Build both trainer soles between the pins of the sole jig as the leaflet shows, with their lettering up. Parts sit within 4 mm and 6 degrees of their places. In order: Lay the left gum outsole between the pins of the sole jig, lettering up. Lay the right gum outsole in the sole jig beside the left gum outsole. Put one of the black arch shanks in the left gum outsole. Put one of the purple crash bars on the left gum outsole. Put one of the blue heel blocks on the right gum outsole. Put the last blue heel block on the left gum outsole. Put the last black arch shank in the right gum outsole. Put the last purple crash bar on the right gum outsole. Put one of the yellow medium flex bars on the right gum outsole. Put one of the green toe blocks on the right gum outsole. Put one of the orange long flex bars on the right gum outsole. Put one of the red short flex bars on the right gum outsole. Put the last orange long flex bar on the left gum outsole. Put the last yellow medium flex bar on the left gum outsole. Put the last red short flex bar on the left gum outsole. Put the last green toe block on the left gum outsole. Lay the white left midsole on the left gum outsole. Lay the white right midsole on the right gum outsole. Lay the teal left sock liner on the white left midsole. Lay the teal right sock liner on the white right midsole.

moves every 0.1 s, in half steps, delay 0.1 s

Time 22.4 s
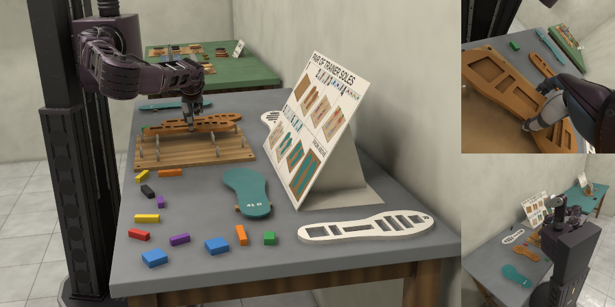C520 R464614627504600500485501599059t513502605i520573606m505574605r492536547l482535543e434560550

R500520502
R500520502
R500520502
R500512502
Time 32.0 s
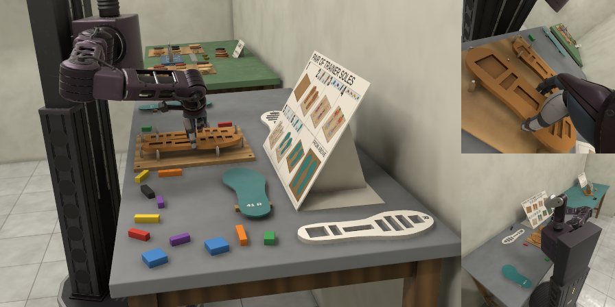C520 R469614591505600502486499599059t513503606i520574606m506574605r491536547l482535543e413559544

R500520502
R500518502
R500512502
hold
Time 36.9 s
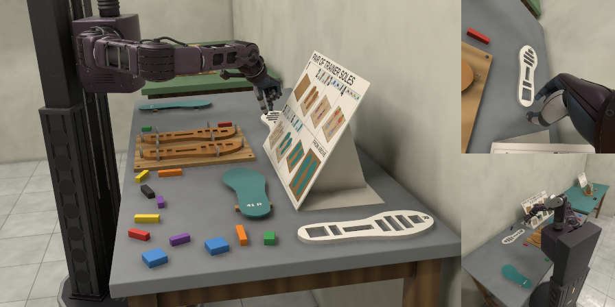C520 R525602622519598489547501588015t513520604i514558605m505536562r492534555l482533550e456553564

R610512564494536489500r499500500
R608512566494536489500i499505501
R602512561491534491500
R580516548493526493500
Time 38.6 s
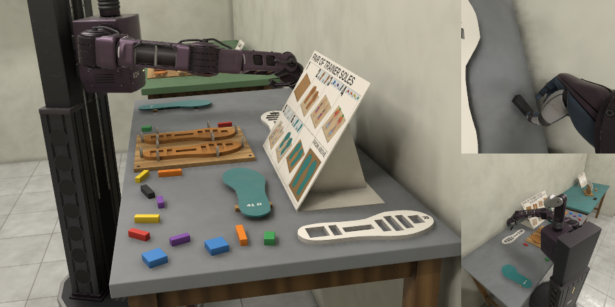C520 R561617643521594473578500563018t513518605i512560605m505536563r492534555l482533550e479562606

R500518502
Rt500500499
R498498502
Rt500506500i501495500
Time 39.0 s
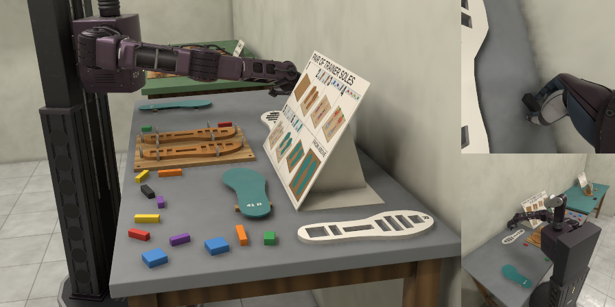C520 R561622643521594473578500563018t513518605i512560605m505536563r492534555l482533550e478565607

Rt500505500
Ri500495500
Rt500504500i500495500
Rt500504500i500495500
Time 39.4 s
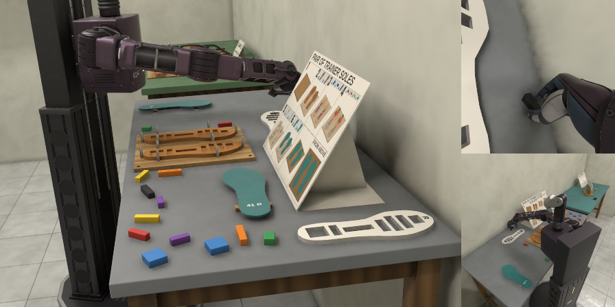C520 R561622643521594473578500563011t513523605i513556605m505536563r492534555l482533550e478565607

Rt499504500i500495500
Rt500505500i501494500
Rt500504499i500496499
Rt501509497i501491497m500500498r500500498l501500499
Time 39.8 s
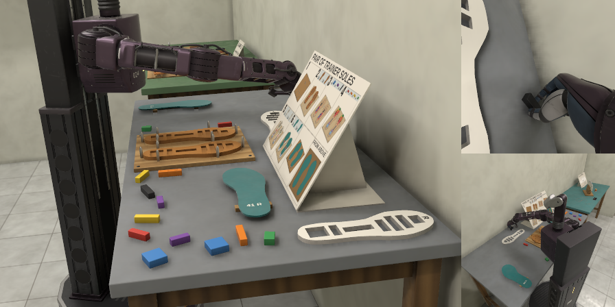C520 R561622643521594473578500563006t513526605i513552606m505536563r492534555l482533550e478565607

Rt501514495i502487494m500500497l501500498
Rr500500497
Rt501515495i502486495m500500497l501500498
Rr500500498l500500498
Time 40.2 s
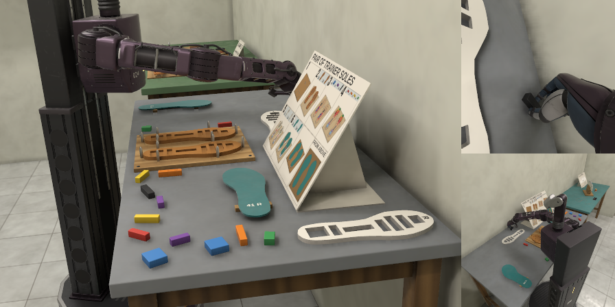C520 R561622643521594473578500563004t513527604i513550605m505537560r492534553l483533548e478565607

Rt502514496m500500497r500500498l500500498
hold
Rm500500497r500500498l500500498
hold
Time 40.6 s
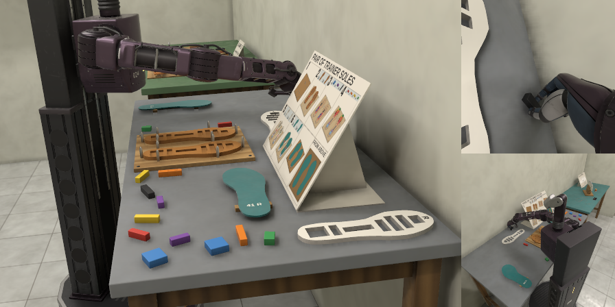C520 R561622643521594473578500563004t513527604i513550605m505537557r492534551l482533546e478565607

Rm500500498r499500498l500501498
Rm500500498
hold
Rm500501498r500501499l500501499
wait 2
R498472502
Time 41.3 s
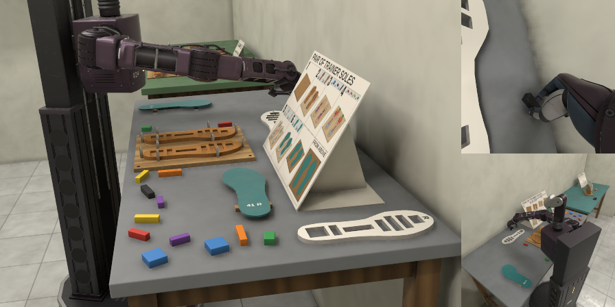C520 R561622643521594473578500563005t513527605i513550605m505538553r492534548l482535543e478565607

R494444499r500501499
R474420496
R447416492
R411440485e473448409
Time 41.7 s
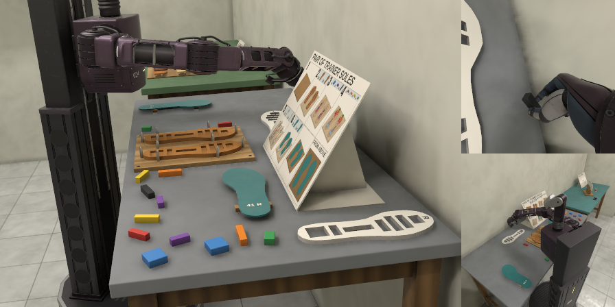C520 R558610642522594473578500563005t513527605i513550605m505538553r492535547l482535543e478559602

R384474479e460466399
R372496477e455482409
R368500479500498502500e452492416
R368502479e452496428
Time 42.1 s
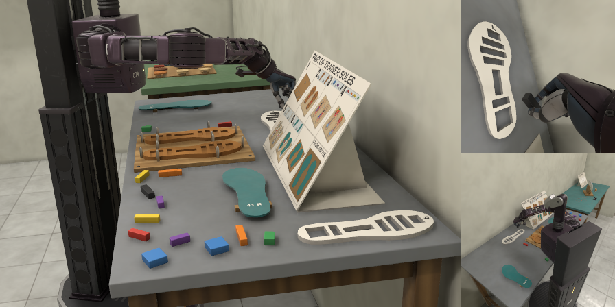C520 R534604638522594473578499563005t513527605i513550605m505538553r492535547l482535543e470551582

R368500477500498502500e448496430
R369502473500498502500e445502435
R378500464500496502500e437504434
R409502432500488502500e409498420
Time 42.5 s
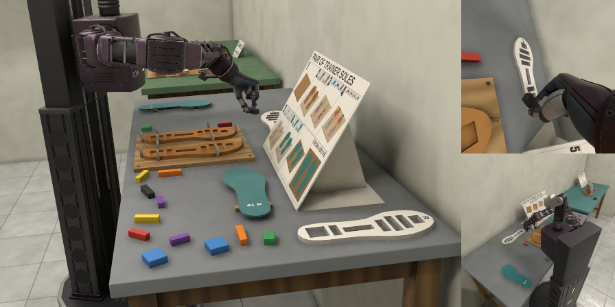C520 R506604632523594474577499564005t513527605i513550605m505538553r492535547l482535543e459551567

R440500398500480502500
R465502378500474502500
R480502374500472502500
R488498371500472502500
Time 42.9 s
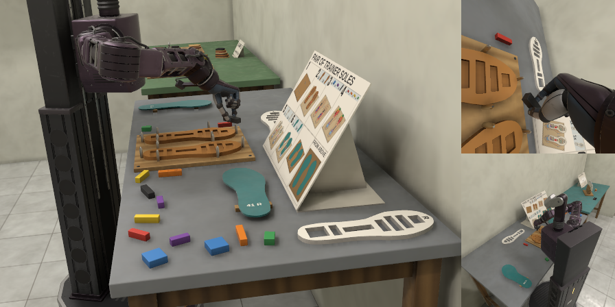C520 R495604610526594478566499575005t513527605i513550605m505538553r492535547l482535543e435550550

R491498369498472502500
R490500371498472500500
R490500373500472500500
R490498389500476500500
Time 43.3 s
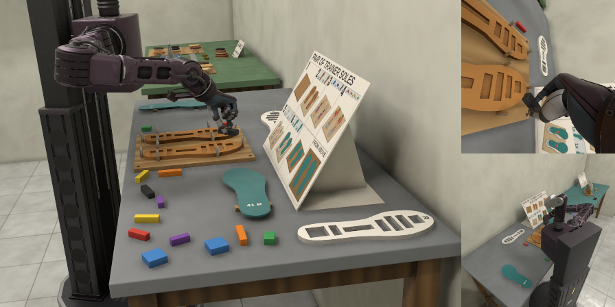C520 R492604582530594483550500587005t513527605i513550605m505538553r492535547l482535543e411550544

R493498412498480500500
R497500453498486500500
hold
R500498502
